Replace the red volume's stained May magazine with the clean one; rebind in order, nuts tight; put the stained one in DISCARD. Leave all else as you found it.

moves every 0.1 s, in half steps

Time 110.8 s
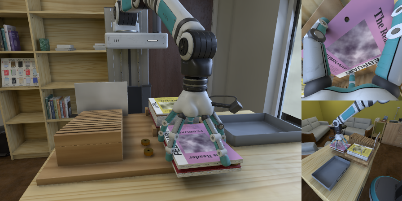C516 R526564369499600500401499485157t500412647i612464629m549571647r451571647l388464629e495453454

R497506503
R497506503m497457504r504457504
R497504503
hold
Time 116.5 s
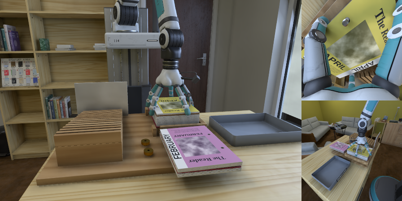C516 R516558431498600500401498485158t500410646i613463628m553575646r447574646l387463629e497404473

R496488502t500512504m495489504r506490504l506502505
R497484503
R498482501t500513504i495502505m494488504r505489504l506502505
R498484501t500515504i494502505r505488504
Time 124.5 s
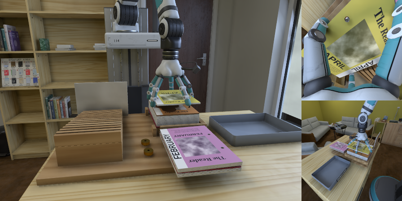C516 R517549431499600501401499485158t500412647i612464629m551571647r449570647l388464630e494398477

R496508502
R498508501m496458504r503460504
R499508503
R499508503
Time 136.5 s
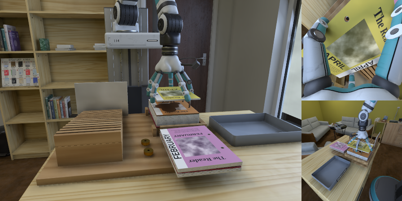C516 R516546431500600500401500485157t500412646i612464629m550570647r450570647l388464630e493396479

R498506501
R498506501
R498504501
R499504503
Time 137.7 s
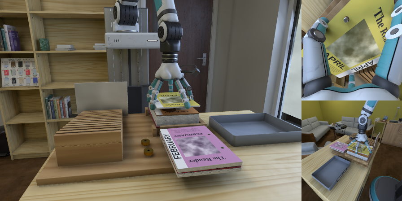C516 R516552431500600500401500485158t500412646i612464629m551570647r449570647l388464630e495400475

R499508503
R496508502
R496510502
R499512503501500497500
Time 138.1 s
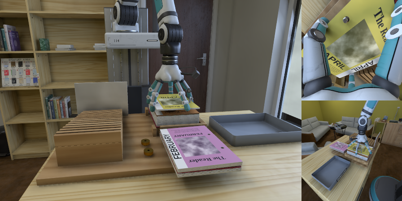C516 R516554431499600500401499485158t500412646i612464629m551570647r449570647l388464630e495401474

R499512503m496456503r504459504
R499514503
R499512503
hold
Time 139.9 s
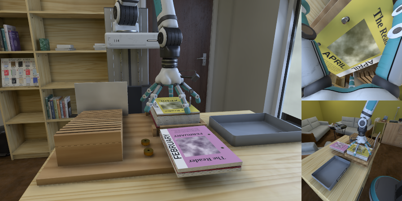C516 R517556431500600500401501485158t500384627i611464629m570595629r431595629l389465630e496403473

R499504503499500503500l497498498
R499510503498500505500l497498498
R499508503i502499499
R497504503i501499499l501501501
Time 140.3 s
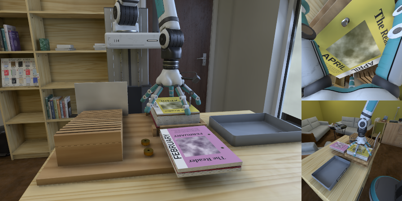C516 R517558431498600499401498485158t500383627i614464628m570595629r431596629l385462627e497404473

hold
Rl503501502
Rl500500499
Rt500502503i498500501m498498502r501498502l501500501
Rt500510509m494492508r506491508l501500501
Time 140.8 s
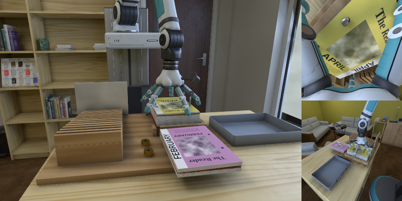C516 R517558431498600499401498485158t500383627i614463627m570595629r431596629l387463628e497404473

Rt500519515i500499500m488484514r512483514l499500500
Rt500520514i500500501m488483513r512483513l502501502
Rt500518511m488484511r511485511l501500501
Rt500511506i499500501r507491506l503501503
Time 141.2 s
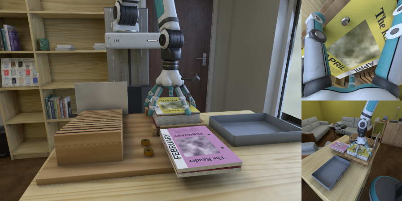C516 R517558431498600499401498485158t500405644i615463626m557578644r443578644l385463627e497404473

Rt500505502i498501502m496495503l502500502
Rt500501501m497496502r503496502
Rt500505502i497501503m496494503r504494503l502501502
Rt500510504i495501505m495492504r505492504l504502504
Ri494502505r504493503l505502505
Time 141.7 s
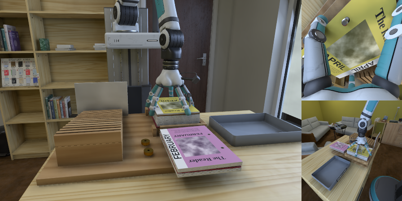C516 R517558431498600499401498485158t500408646i615463627m554575646r446575646l386463628e497404473

Rm496493503l506502505
hold
R497500503
R497496503t500510503i496501503m496491503r504492503
R498490501t500511504i496501504m496490504l504501504
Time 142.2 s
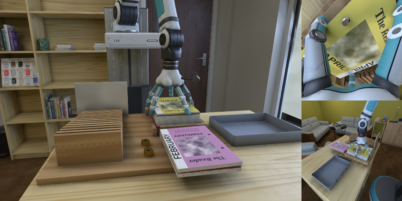C516 R517558431498600500401498485158t500409646i614464628m553575646r447575646l387464628e497404473

R498486501t500512504m496490504r504491504
R498482501
R498482501t500513504i495501505m495489504r504490504l506502505
R496486502
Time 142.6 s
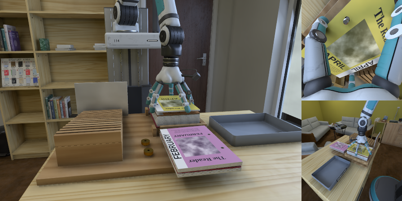C516 R517555431498600499401498485158t500410646i613464629m553574646r448574647l388464630e496402474

R497494503t500515505i494501505m494488505r505489504
Rt500516505i493502506m494487505r506488504l506501505
hold
R498496501t500518505m494485505r506486505
R498488501t500519505m493484505
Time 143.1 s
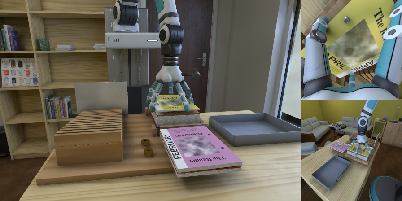C516 R517554431498600500401498485158t500410647i612464630m552573647r449573647l388464630e496401475

R498476501t500521505m493483505r506485505
R497470503t500522505m493482505r507484505
R497470503t500522505m493482505r507483505
R498472501t500523505m492481505r508482505
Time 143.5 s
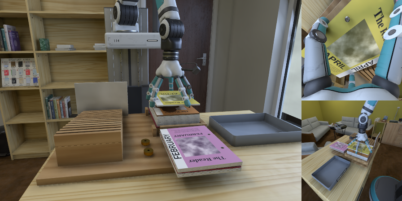C516 R516550431498600499401498485158t500411647i612464630m552573647r449573647l388464630e495398477

R498472501t500524505m492480505r508481505
R498472501t500526505m492480505r508481505
R498470501t500527506m492479505r508480505
R504464500
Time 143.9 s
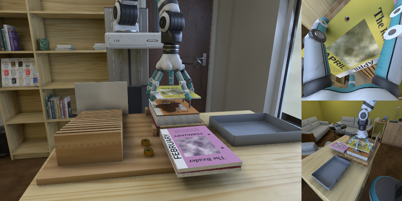C516 R517543431498600499401498485158t500412647i613464630m551572647r450572647l388464630e493394480

R513458499t500529506m492477506r508479506
R542468492t500530506m491476506r508478506
R574486484t500532506r509477506
R596498478m491474506r509476506
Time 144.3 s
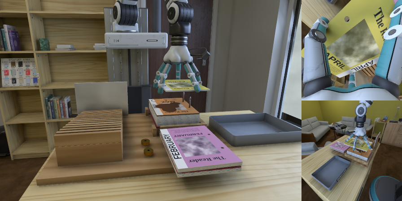C516 R523537430498600499401498485158t500411647i612464630m551572647r449572647l388464630e496393483

R601498476t500534506m490473506r510475506
R599496477501500497500t500535506m490472506r510474506
R597496478t500536506r510473506
R599498477t500537506m490471506r511472506
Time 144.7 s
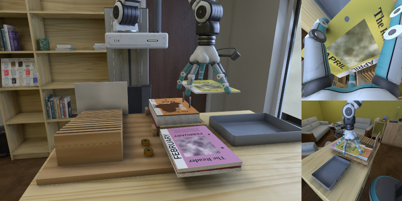C516 R549537423498600500401498485158t500412647i612464630m551571647r450572647l388464630e507402481

R599498477t500538506m489470506r511471506
R599498477t500539505m489469505r511470505
R599498477498502496500t500541505m489468505r511469505
R587512483t500542505m489467505
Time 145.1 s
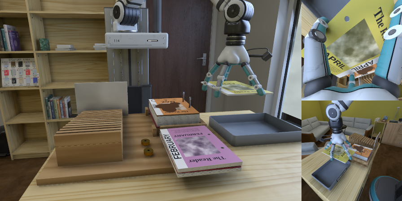C516 R568538419498600500401498486158t500411647i612464630m550571647r450571647l388464630e517414479

R570532486m489467505r511469505
R548550489t500543505m489466505r511468505
R530560493t500545504m488465505r511467505
R520566495
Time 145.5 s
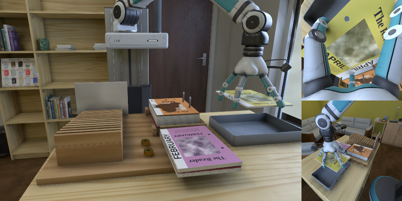C516 R583546415499600500401499486158t500412647i612464630m550571647r451570647l388464630e524429476

R518566496t500547504m488463505r512465505
R514560498
R513550499t500549504m487461505r512464505
R507528501
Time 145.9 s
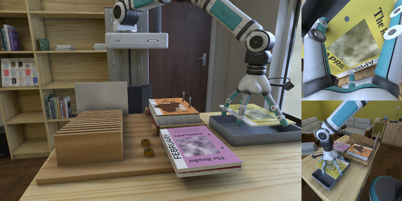C516 R587562414499600500401499486158t500412646i612464630m550571647r451570647l388464630e527443475

R501508502t500551504m487460505r513462505
Rt500552503m487459505
Rt500553503m486458505r513461505
Rt500554502m486457504r513460504
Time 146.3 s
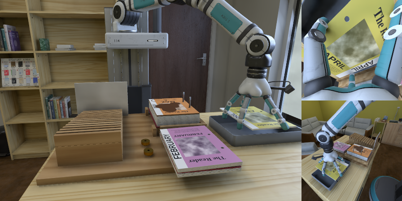C516 R588564414499600500401499486158t500412647i612464630m550570647r451570647l388464630e527444475

hold
hold
R498472501
R498446501t500555502m487457504r511460504
R499424503
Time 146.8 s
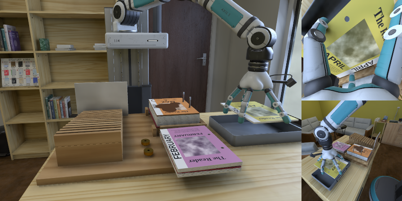C516 R588556414500600500401500486157t500412646i612464630m550570647r451570647l388464630e527440475

R494420505
R481420506
R463430510m489457504r510460504
R433454517
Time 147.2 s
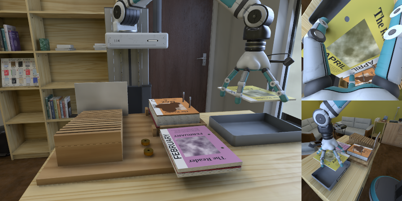C516 R583541415500600499401500486157t500412646i612464630m550570647r451570647l388464630e523425478

R409480522
R399492524
R398496527502498499500m490457504r509460504
R401498528
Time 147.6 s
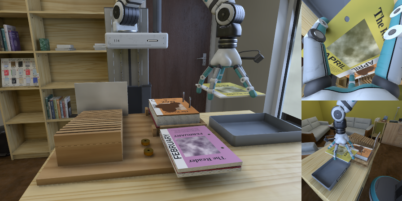C516 R561540421501600500401501485158t500412646i612464630m550570647r451570647l388464630e513410479

R400498526
R397496525t500556502r508460504
R398496527
R400496526m491457504r507460504
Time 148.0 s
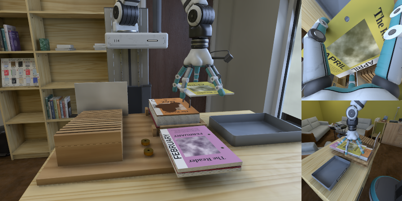C516 R539540426501600500401501485158t500412646i612464630m550570647r450570647l388464630e503400480

R400498526
R402500525
R410506524
R438520517m492457504r506461504
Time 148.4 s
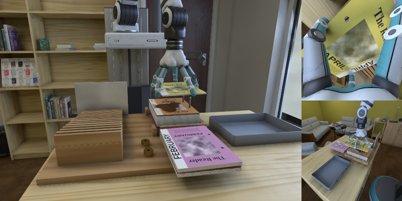C516 R519541431501600500401501485158t500412646i612464630m550570647r450570647l388464630e494393481

R467532510
R486524504
Rm493456504r505461504
hold
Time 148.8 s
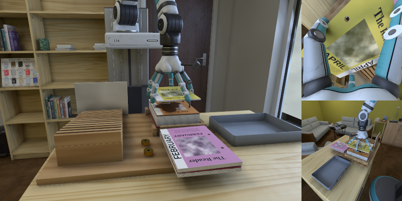C516 R517546431500600500401500485158t500412646i612464630m550570647r450570647l388464630e493395479

hold
hold
hold
R498500501m494456504r504461504
R498504501498500501500
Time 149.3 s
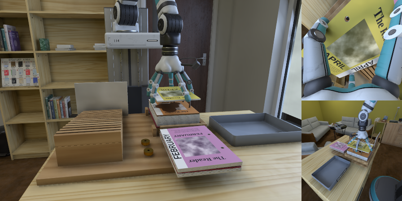C516 R516546431500600500401500485158t500412646i612464630m551571647r450570647l388464630e493396479

R498506501
R499506503
R499506503
R498504501
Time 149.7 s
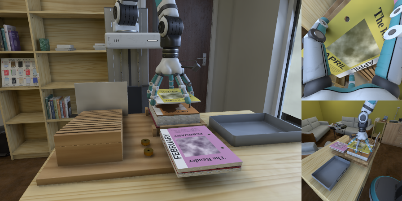C516 R517548431500600500401500485158t500412646i612464630m551571647r450570647l388464630e494397478

R498504501t500557502m495456504r503461504
R496506502
R497508503
R498510501
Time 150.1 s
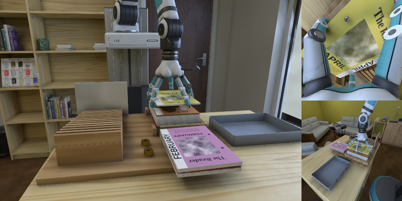C516 R517550431500600500401500485158t500412646i612464630m551571647r450570647l388464630e494398477

R498508501r502461504
R498508501
R499508503
R499508503
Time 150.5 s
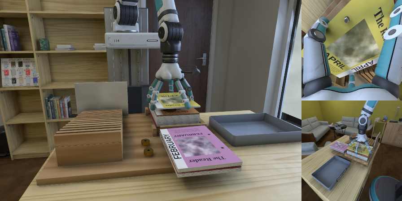C516 R517552431500600500401500485158t500412646i612464630m551571647r449570647l388464630e495400475

R496508502
R496508502m496456503r502461503
R498510501
R499510503
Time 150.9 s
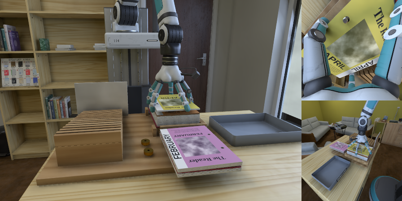C516 R516554431499600500401499485158t500412647i612464630m551571647r449571647l388464630e496401474

R499510503
R499512503
R499510503r501461504
hold
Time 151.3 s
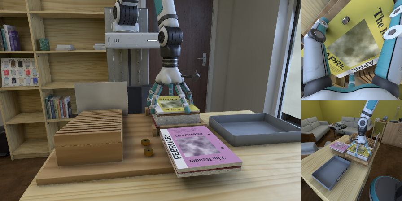C516 R517556431500600500401500485158t500412647i612464630m551571647r449571647l388464630e496402473

hold
R497504503t500549504m496465505r502469504
Rt501528505i496501503m498478504r500482504l504501503
Rt500500499i498500501m509503497r490505496l502500501
Rt500481488i500500499m515517488r485518487l500500499
Rt500474482m517523482r483523482
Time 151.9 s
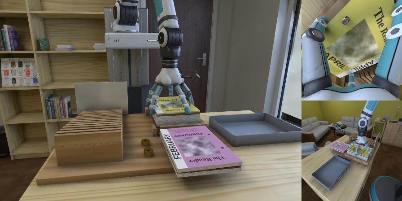C516 R517557431500600500401500485158t500408644i612464629m558576644r442576643l388464629e496403473

Rt500476484i500500499l499499499
hold
Rt500495496
Ri502499498
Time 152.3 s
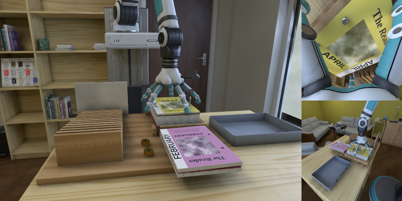C516 R517557431500600500401500485158t500383628i611464630m568594630r432594630l387463628e496403473

R499502503
R499508503499500503500
R498510501500500504500i503498498
hold
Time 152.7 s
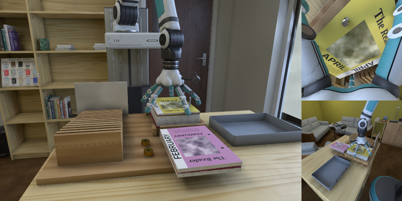C516 R517558431498600500401498485158t500383627i615463627m568594630r432594630l385463627e497404473

Rl502501502
Rl503501502
Ri498501501l503501503
Rt500501501i496502503m501501499r499501499l502500501
Rt500507507i497501502m497496505r503496505l501500501
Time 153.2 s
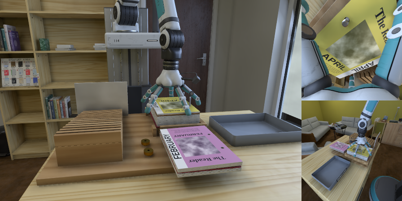C516 R517558431498600500401498485158t500383627i615462627m568594630r432594630l386463627e497404473

Rt500517513i499500501m491488511r509487511
Rt500520515i497501503m487482514r513482514
Rt500518512i499500501m488483512r512483512
Rt500512507m492489507r508489507
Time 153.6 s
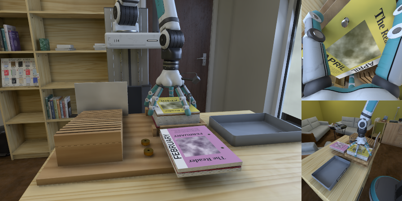C516 R517558431498600500401498485158t500403643i614463627m557579643r443579643l385463627e497404473

Rt500506504
Rt500504502m497496502r503496502l502501503
Ri498501502m497496502r503496502
Rt500510504i498501503m494492504r506492504l503501503
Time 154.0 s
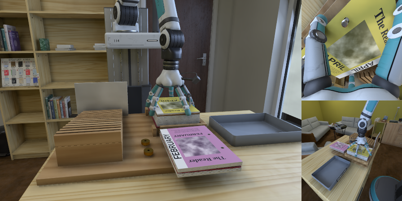C516 R517558431498600500401498485158t500407645i614463627m554575645r446575645l385463627e497404473

Ri497501503m495493504r505492504l505501505
hold
Rt500510503i494502505m496492503l506502505
R497500503
R496496502t500512504i496501504m496490504r504491504l506502505
